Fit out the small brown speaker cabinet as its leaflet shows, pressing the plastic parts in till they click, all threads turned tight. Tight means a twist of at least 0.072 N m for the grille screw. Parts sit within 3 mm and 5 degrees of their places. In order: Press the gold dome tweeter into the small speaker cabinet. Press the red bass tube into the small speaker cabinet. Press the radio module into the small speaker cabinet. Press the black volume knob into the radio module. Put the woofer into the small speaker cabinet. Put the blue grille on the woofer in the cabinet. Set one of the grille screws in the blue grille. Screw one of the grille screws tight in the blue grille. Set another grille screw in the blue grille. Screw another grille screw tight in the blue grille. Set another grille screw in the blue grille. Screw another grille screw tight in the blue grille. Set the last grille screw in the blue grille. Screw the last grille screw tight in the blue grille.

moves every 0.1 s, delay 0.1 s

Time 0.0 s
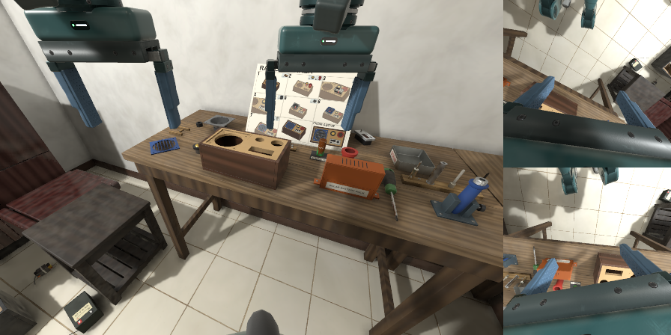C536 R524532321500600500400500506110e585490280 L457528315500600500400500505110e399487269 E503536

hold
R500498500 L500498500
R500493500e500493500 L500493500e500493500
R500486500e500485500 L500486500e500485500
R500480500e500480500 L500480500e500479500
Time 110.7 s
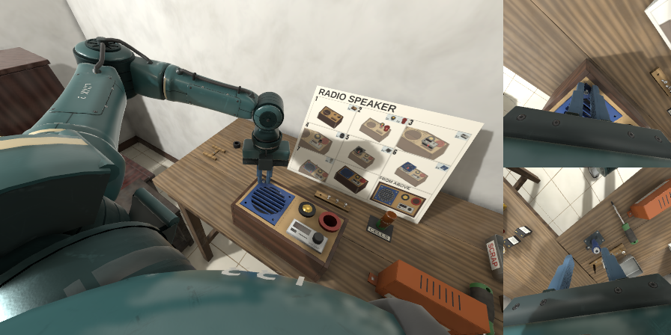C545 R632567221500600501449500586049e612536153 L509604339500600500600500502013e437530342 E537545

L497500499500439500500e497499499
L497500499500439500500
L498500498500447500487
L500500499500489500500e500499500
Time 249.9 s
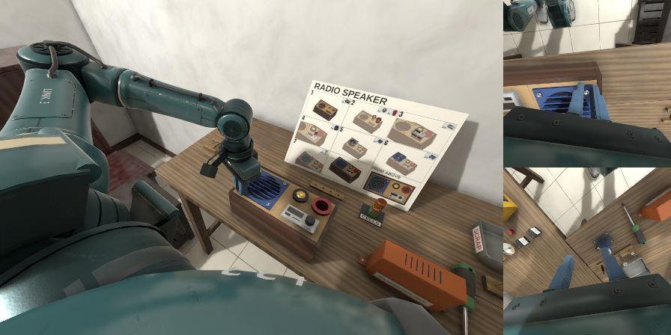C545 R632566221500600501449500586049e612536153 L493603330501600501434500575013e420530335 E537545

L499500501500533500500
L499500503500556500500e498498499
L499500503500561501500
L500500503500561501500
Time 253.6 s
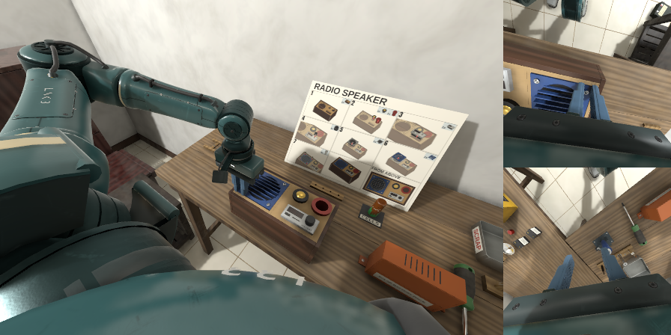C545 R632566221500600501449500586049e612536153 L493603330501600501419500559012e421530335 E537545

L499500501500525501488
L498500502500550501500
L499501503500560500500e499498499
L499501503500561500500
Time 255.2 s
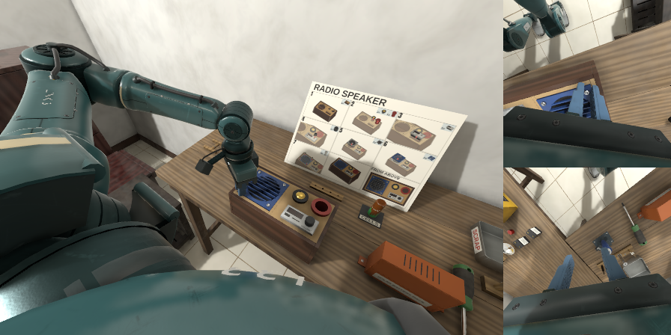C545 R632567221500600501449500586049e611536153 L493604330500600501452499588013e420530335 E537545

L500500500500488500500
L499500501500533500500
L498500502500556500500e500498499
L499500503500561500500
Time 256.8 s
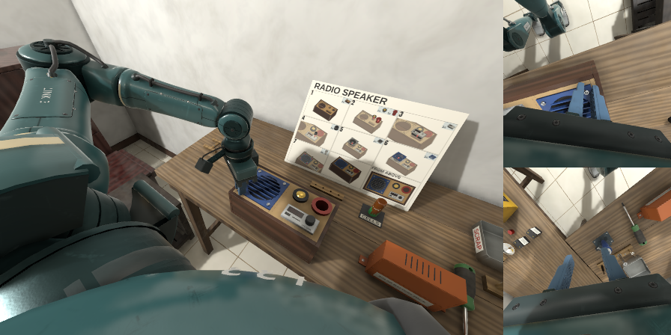C545 R632566221500600501449500586049e612536153 L493603331500600501452499587013e420529335 E537545

L500500499499488500500e500500500
L499500502500533500500
L499500502500556500500e498498499
L499500503500561500500
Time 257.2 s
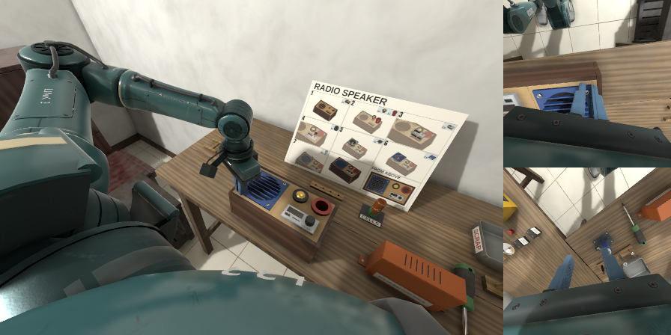C545 R632566221500600501449499586049e612536153 L493604331501600500454500589008e420530335 E537545

L500500503500561501500
L500500503501562501500e502499501
L501500503501561500500
L501500502500552500510
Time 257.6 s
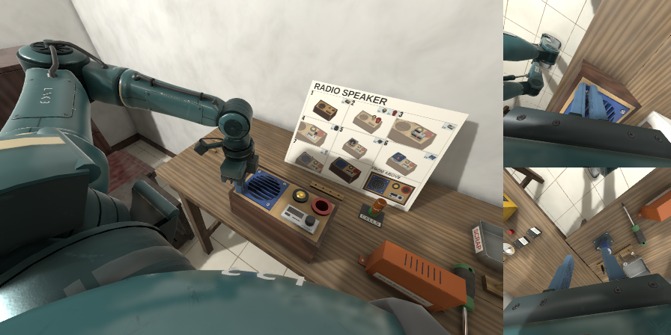C545 R632566221500600501449499586049e612536153 L493604332500600500541500591008e420530335 E537545

L500500501500511500505e500498500
L499500499500467500500
L499500497501444500500
L499500496500439500500e498500499
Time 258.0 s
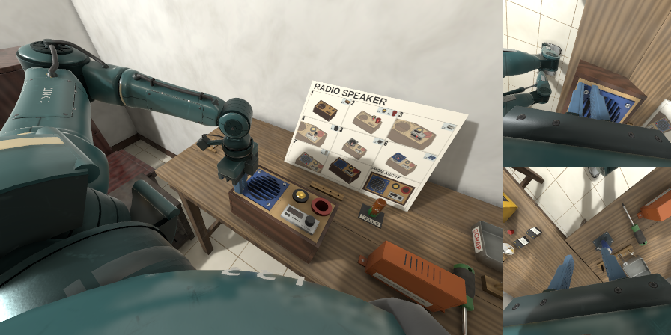C545 R632567221500600501449499586049e612536153 L493604332500600500538500592013e420529335 E537545

L500500497500439499500e499498499
L501500498500439500500
L501500498500439500500
L502500498499443500500
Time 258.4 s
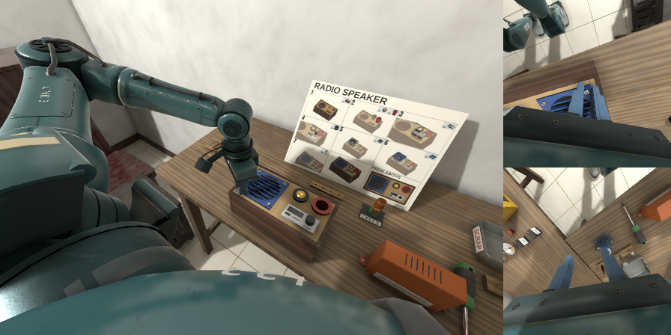C545 R632566221500600501449499586049e612536153 L493603331500600501452499588013e420529335 E537545

L501500499499464499500
L501500500500486500500
L500500500
hold
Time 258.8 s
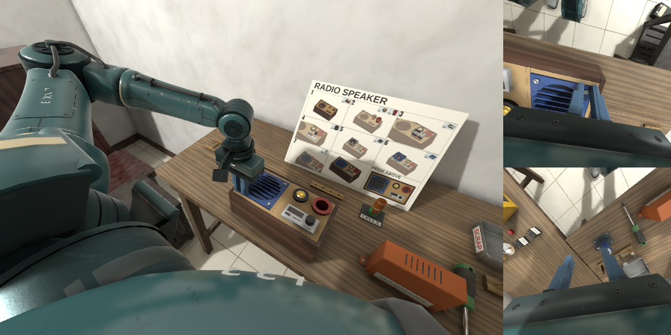C545 R632566221500600501449500586049e612536153 L493603330500600500419500559013e421530335 E537545

L500500500500504500487
L499500501500525500500e500497500
L498500502500548500500
L498500502500559500500
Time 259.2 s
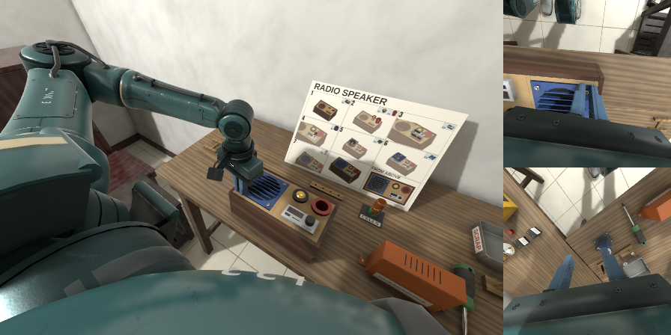C545 R632567221500600501449499586049e612537153 L493604330500600500436500577008e421530335 E537545

L499500503500560500500e500499499
L499500503500560500500
L500500503501561500500
L501500503501560500500e500498500
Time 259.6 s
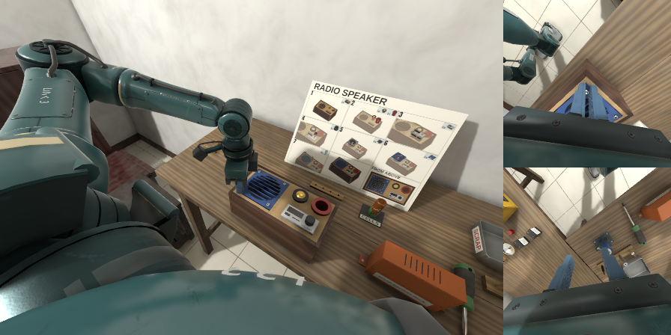C545 R632566221500600501449499586049e611536153 L493603331500600500519500598008e420529335 E537545

L501500502501552500510
L500500501501512500505
L499500499500467500500
L499501498500444500500e499499500
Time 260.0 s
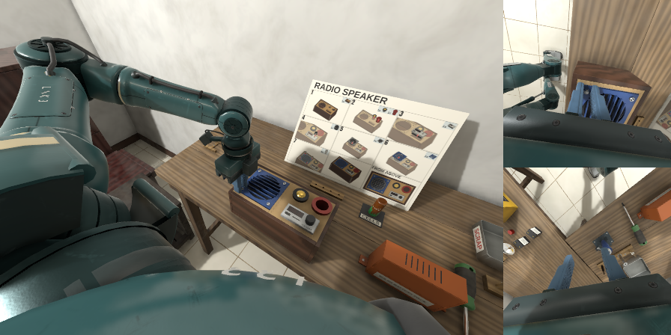C545 R632566221500600501449499586049e612536153 L493603332500600500557499582013e420529335 E537545

L499500497500439500500
L500500496500439500500
L501500497499439500500e501500501
L502500498499440499500
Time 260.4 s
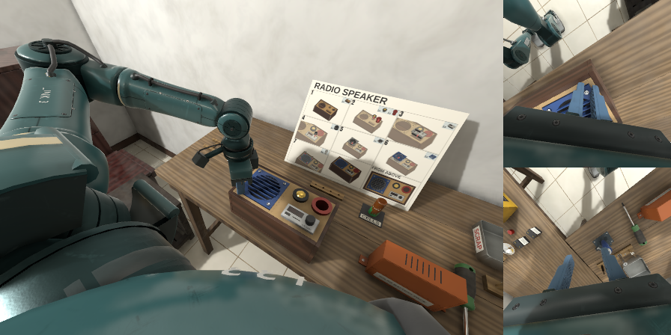C545 R632566221500600501449499586049e612536153 L492603331500600501472499596013e420529335 E537545

L502501499500448499487
L500501499500488500500
L499500501500533500500e499498499
L498500502500556501500
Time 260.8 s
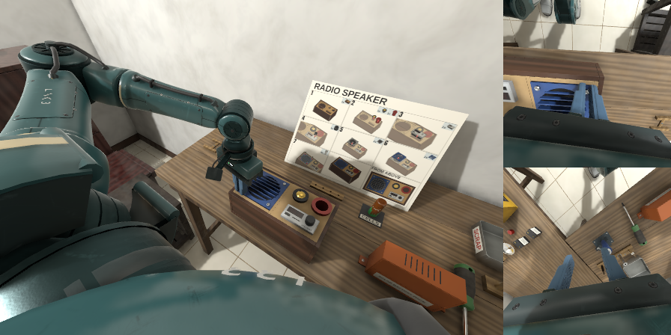C545 R632566221500600501449500586049e612536153 L493603330500600500436500577008e420530335 E537545

L498500503501561501500
L499500503500561500500e500498500
L500500503500562500500
L500500503501561500500
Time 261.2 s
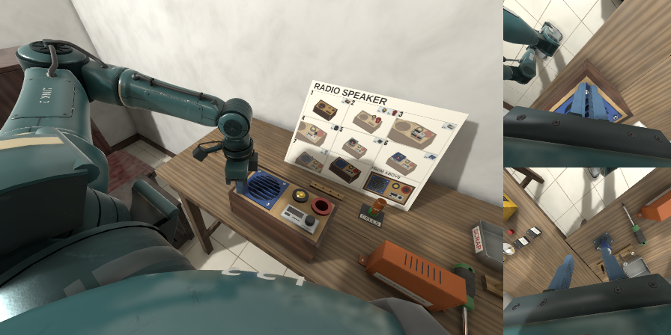C545 R632566221500600501449499586049e612536153 L493604331500600500519500598008e420530335 E537545

L501500503501553500510
L500500501501512500505e501499500
L498500499500467500500
L498500498500444500500
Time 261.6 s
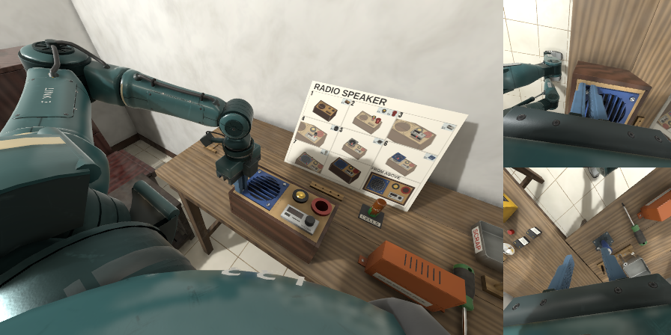C545 R632567221500600501449499586049e611536153 L493604332500600500557500582008e421529335 E537545

L499500497500438499500e500500499
L501500497500438499500
L501500497500439500500
L501500498500440500500
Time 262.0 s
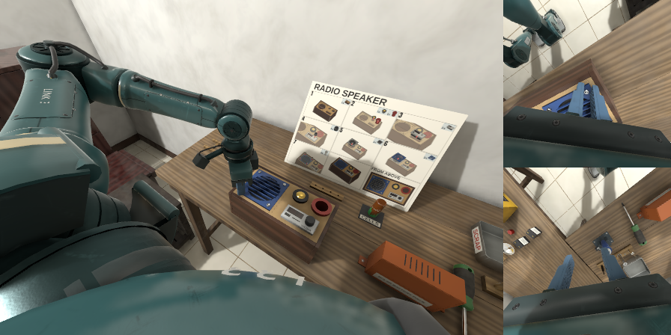C545 R632567221500600501449499586049e612536153 L493604331500600500472500596013e420530335 E537545

L502500498500447500487e501498501
L500500500500488500500
L499500501500533500500
L499500503500556500500e497499499
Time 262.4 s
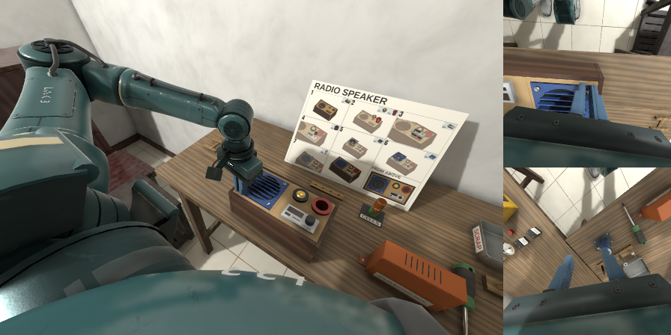C545 R632566221500600501449500586049e612536153 L493603330500600501436500577008e421529335 E537545

L499500503500561500500
L500500503500561500500
L500500503500561500500e501498500
L501500503501561500500
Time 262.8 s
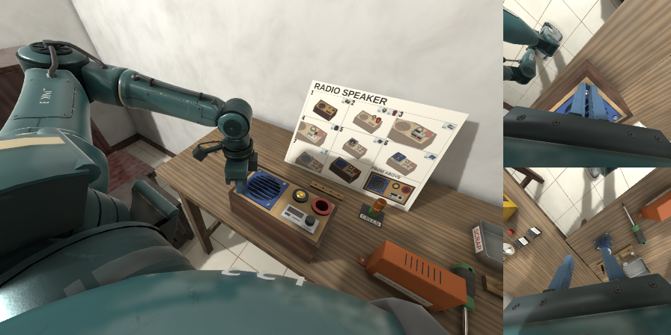C545 R632566221500600501449500586049e612536153 L492603331500600500518500598008e420530335 E537545

L501500502501554500510
L500500500500512500505
L499500498500466500500e498499499
L499500497500443499500
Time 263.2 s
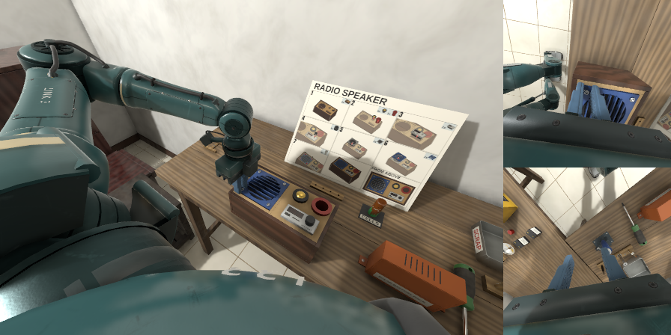C545 R632566221500600501449500586049e612536153 L493603332500600500557500582013e421529335 E537545

L500500497500439500500
L500500498500440500500e502499501
L501500498500440500500
L501500497500439500500
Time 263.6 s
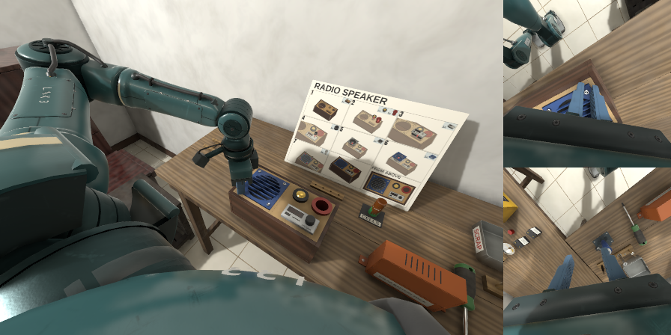C545 R632566221500600501449499586049e612536153 L493603331500600500472500596013e420530335 E537545

L501501497500443500500
L502500499500464499500
L501500500
L500500501500498500500
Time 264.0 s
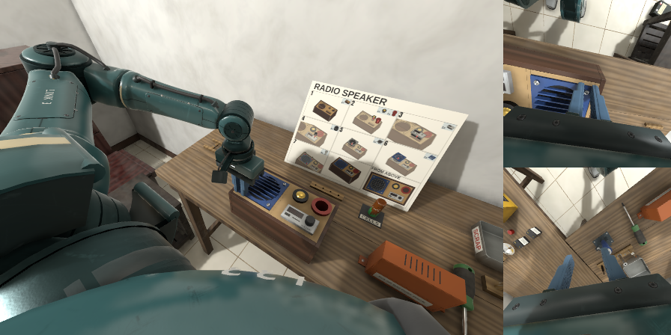C545 R632567221500600501449499586049e612536153 L493604330500600500419500559013e421530335 E537545

hold
L500500500500504500487e501496500
L499500501500525500500e499496499
L498500502500547500500
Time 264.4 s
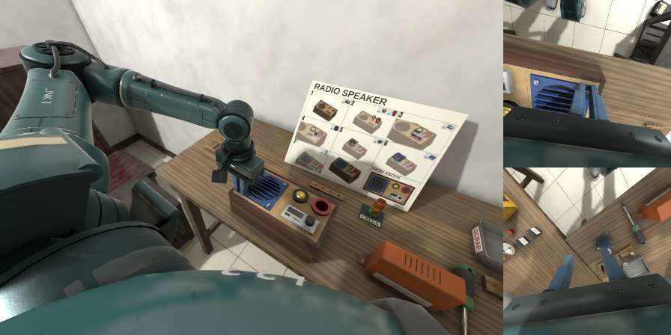C545 R632566221500600501449500586049e612536153 L493604330500600500423500564008e421530335 E537545

L498500502500558500500
L499500503501561500500e501499500
L499500503501561500500
L500500503500561500500
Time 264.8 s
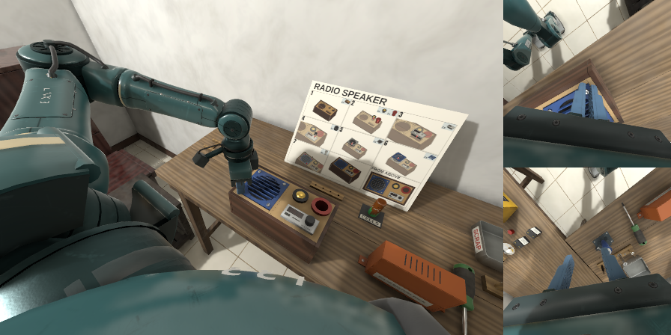C545 R632567221500600501449499586049e612537153 L493604331500600500496500600008e420530335 E537545

L501500503501562500500
L501500503501553500510e501498500
L500500501500511500505
L499500498500467500500
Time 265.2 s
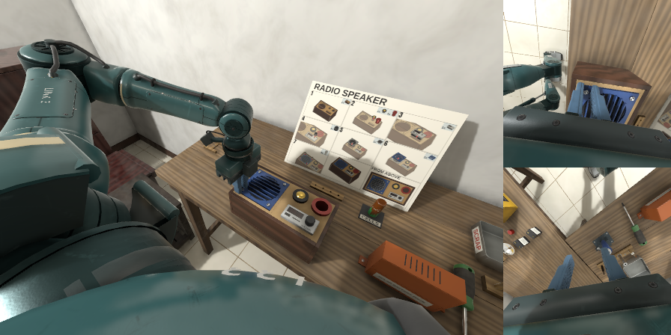C545 R632566221500600501449500586049e612536153 L493603332500600500567500574016e421529335 E537545

L499500497500444500500e500500500
L499500497500439500500
L500500497500439499500
L501500497500439499500e501500500
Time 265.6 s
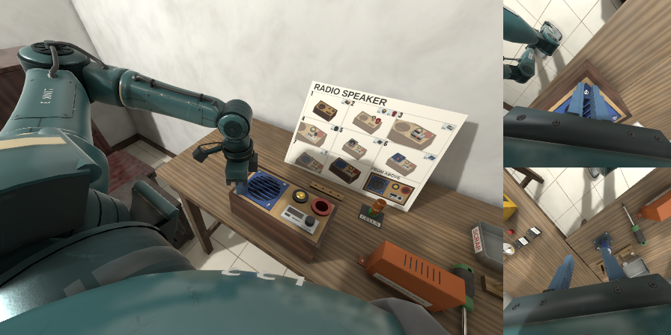C545 R632567221500600501449499586049e612536153 L492604331500600500494500600013e420530335 E537545

L501500498500439500500
L502500498500443500500
L501500499500464500500
L500500500500487500500
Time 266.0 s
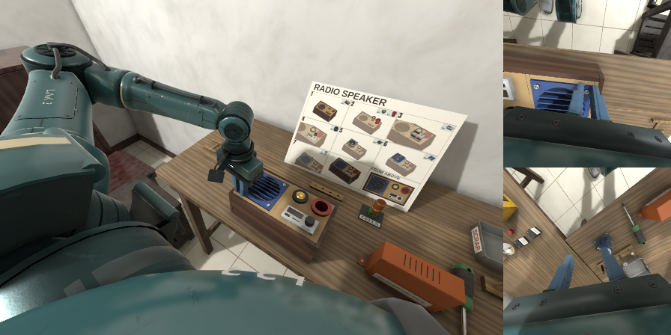C545 R632567221500600501449499586049e611536153 L493604330500600501422500563013e421530335 E537545

hold
hold
hold
L501500500500500500488
hold
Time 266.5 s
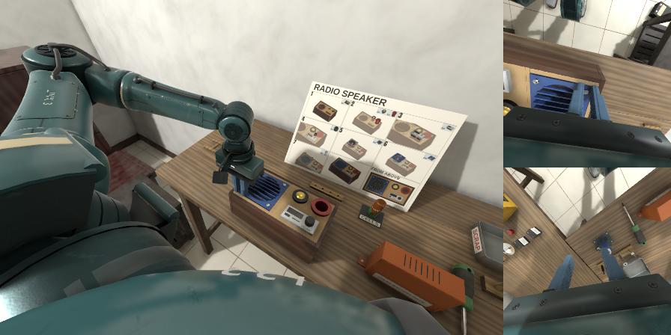C545 R632567221500600501449499586049e611536153 L493604330500600501419499559012e421531336 E537545

L500500500
hold
L500500500500504500500
L499500501500525500500e500497499
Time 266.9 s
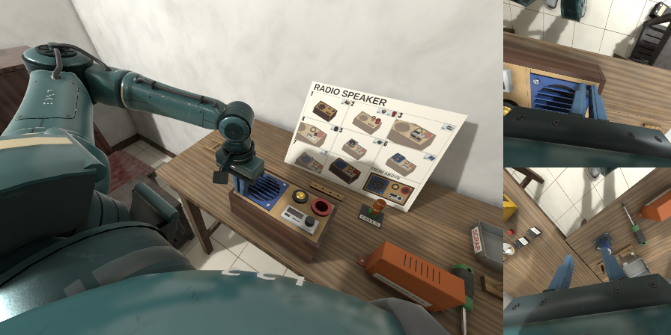C545 R632567221500600501449499586049e611536153 L493604330500600501420499559007e421531336 E537545

L499500502500547500500
L499500502500558500500
L499500503500557500500
L499501502500537500500
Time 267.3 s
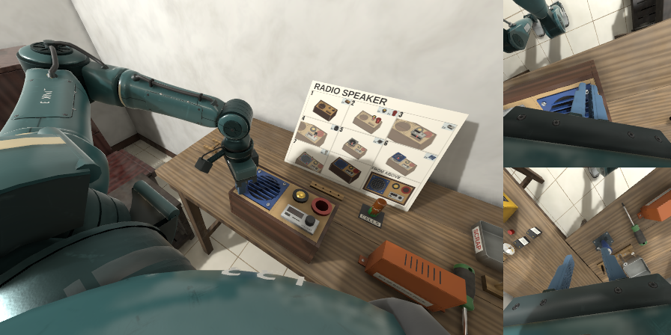C545 R632566221500600501449500586049e612536153 L493603331500600500473500596008e420530335 E537545

hold
hold
L500501500500501500500
hold
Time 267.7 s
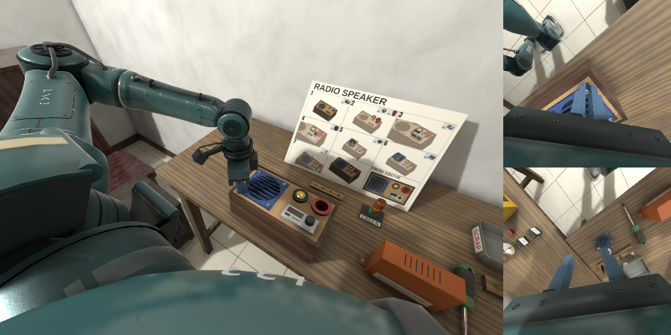C545 R632566221500600501449499586049e612536153 L493603331501600500495500600007e420530335 E537545

hold
L500501500500500500510
L500501500500500500506
hold
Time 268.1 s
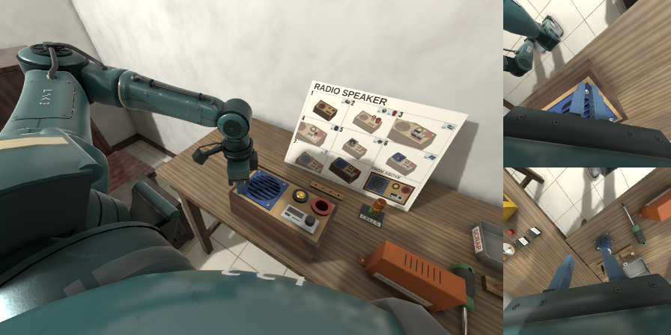C545 R632566221500600501449499586049e612536153 L493604331501600500495500600014e420530335 E537545

hold
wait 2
L500487500e498492498
L500473500
L500461500
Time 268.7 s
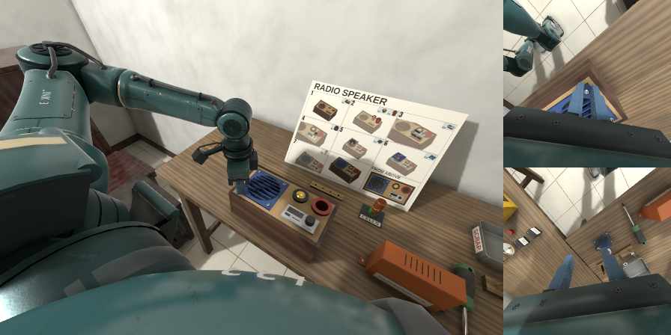C545 R632566221500600501449500586049e612536153 L493602331501600500495500600013e420529335 E537545

L499456499500500501540
L499455500500500501540
L500457500500500500540
L501462500500500500536
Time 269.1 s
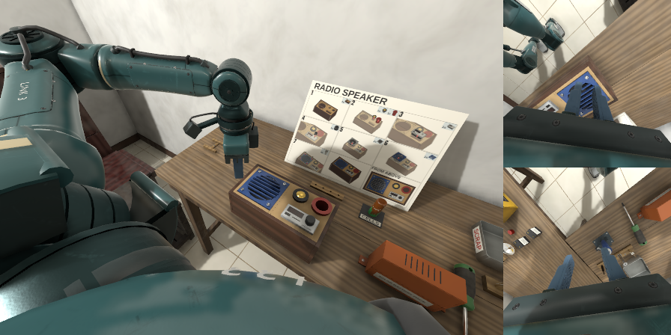C545 R632566221500600501449499586049e612536153 L492584331500600500496500600024e418525333 E537545

L500468500
L500474501
L500480500e501490498
L500489500
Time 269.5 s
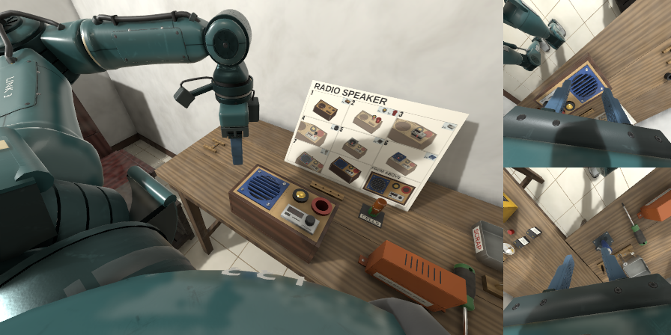C545 R632566221500600501449499586049e612536153 L492569331500600500496500600060e418521332 E537545

hold
hold
hold
hold
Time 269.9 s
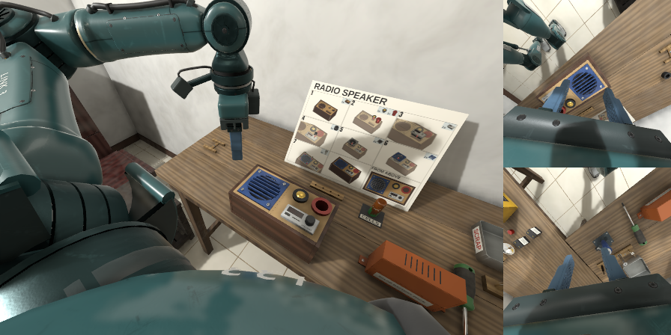C545 R632566221500600501449500586049e612536153 L492567331500600500496500600060e418519332 E537545

hold
hold
hold
hold
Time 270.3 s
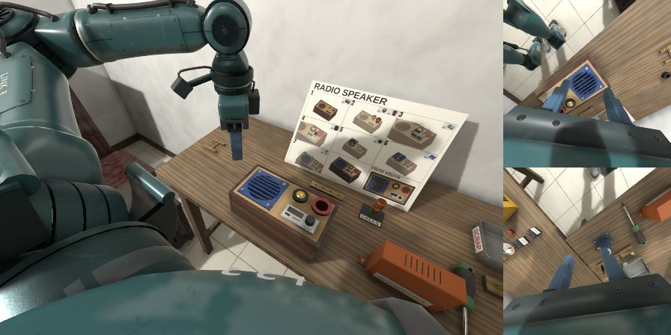C545 R632566221500600501449500586049e612536153 L492567331500600500496500600060e418519332 E537545

hold
hold
hold
hold
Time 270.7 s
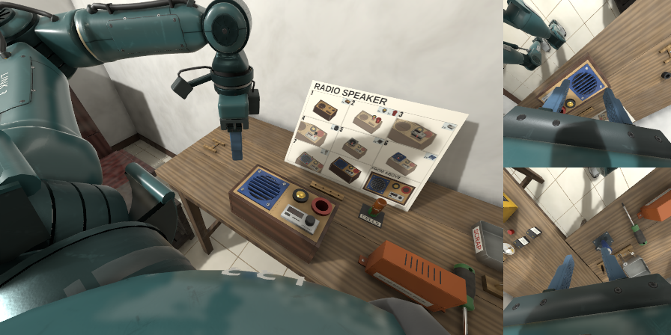C545 R632566221500600501449500586049e612536153 L492567331500600500496500600060e418519332 E537545

done
